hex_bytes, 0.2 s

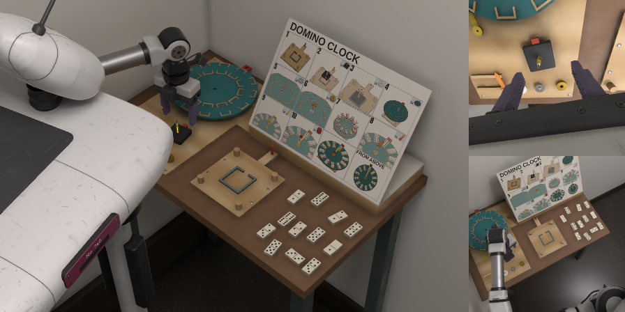R -162 1337 1501, 0 100 -1, 85 0 -53, 71. Base. Camera 1422, -1 70 71, 100 2 0

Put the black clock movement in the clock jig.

8127B890E8008008005AC800800800
